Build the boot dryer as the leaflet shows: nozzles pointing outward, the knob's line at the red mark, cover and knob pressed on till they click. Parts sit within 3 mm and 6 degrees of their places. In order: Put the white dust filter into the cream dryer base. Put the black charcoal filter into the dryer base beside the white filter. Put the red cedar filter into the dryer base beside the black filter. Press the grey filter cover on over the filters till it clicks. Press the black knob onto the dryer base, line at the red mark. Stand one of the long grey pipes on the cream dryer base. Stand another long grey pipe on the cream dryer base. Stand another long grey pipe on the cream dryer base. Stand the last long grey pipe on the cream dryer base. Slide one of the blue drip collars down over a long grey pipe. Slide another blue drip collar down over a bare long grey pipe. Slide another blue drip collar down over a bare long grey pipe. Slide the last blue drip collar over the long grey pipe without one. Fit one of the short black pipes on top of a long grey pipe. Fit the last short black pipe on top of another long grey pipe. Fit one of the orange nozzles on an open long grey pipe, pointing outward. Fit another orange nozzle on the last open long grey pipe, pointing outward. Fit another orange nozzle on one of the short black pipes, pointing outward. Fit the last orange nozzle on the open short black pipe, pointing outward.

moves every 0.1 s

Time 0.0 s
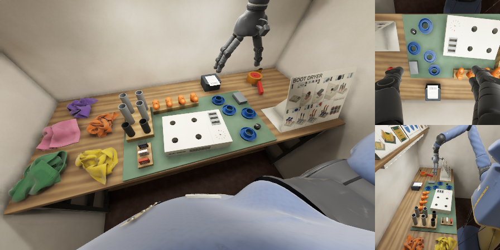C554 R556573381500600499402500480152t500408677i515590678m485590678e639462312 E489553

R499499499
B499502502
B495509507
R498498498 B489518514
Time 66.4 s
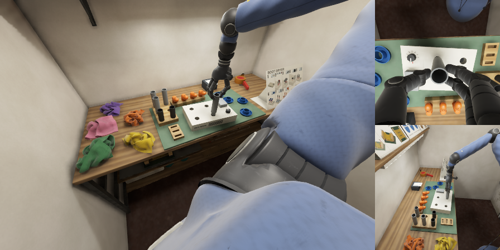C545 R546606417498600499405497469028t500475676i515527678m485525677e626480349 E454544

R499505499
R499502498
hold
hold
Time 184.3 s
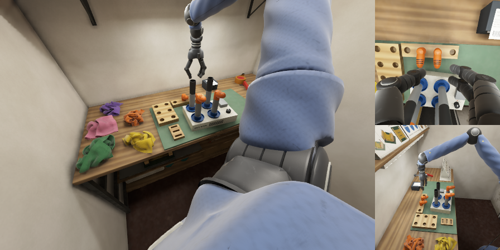C545 R514601476501600499592500539053t500462676i515537678m485537678e567476382 E454544

R496554509501499501500
R498553505501499501500
R499546501
R500535499
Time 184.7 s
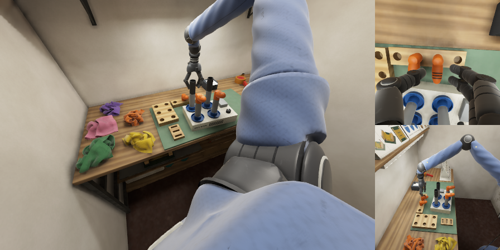C545 R513621479500600499592500540053t500462676i515537678m485537678e564487390 E454544

R500519498
hold
hold
hold
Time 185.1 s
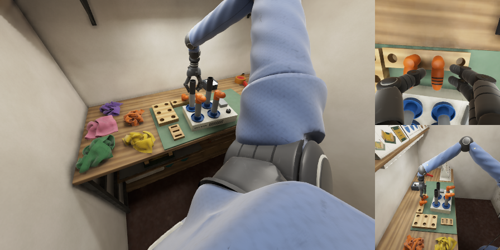C545 R513628479500600500592500540053t500462676i515537678m485537678e565489391 E454544

R501508499t500504500i500496500m500496500e499513507
R501517500500499500500i500495500e498517509
R501522500t500504500i500495500m500496500e497518510
R499519499t500504500i500495500m500496500
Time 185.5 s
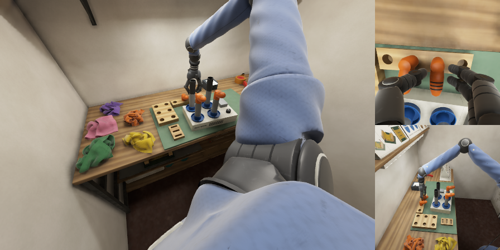C545 R513635480500600500591500541046t500465676i515533678m485534678e565493393 E454544

R500514497t500504500i500495500m500496500
R500508498501500500500t500504500i500495500m500496500
R500503498t500504500i500495500m500496500
Rt500504500i500495500m500496500
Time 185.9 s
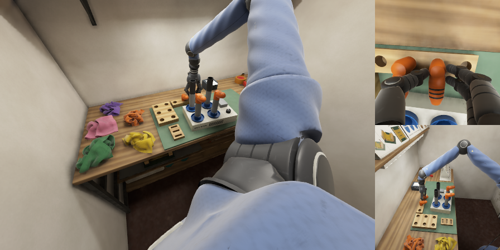C545 R513640479500600500591500541037t500470676i515528678m485530678e564496395 E454544

Rt500504500i500499500m500496500
Rt500499501m500496501
Rt500499500m500496500
Rt500504499i500496499m500498500
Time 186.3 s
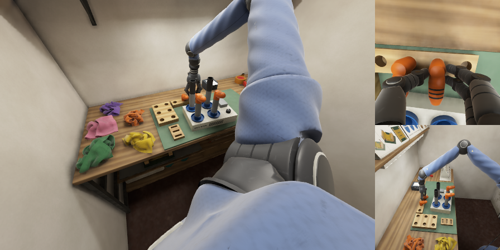C545 R513640479500600500591500541034t500470677i515528678m485526678e565496395 E454544

R500496499t500513496i500490497m500494497
R500484499t500520493i500485495m500489496
R500470498500502500500t500520493i500484495m500487495
R501458497500514500500i500483495m500487496
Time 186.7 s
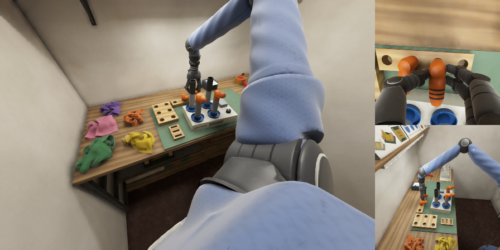C545 R513632479500600500593500538030t500474676i515527678m485525677e565493392 E454544

R501453497500526500500
R501455497500534500500e509497496
R502460497499538500500e509501498
R503464496499540500500e508501498
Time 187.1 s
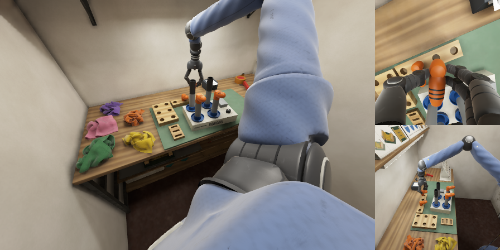C545 R514614479499600501599501488030t500474676i515527678m485525677e572489389 E454544

R503465494499540499500e506500498
R503467492499540499500
R503468492499540500500
R505470492500539500500
